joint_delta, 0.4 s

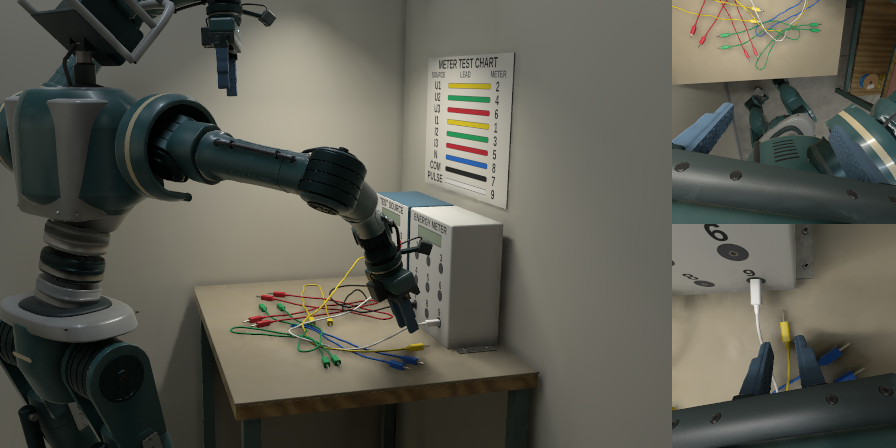R joints 41 84 -69 110 53 -53 64, 415 -457 59, 37 -15 -92, -41 -91 -1, 26. L joints 143 -4 -88 76 -33 92 -144, 257 -132 507, -8 -12 -99, -76 -63 14, 110. Torso joints 481. Base. Camera -770 -1243 520, 76 62 -19, 63 -77 1

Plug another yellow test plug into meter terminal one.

R490477495472481507520500
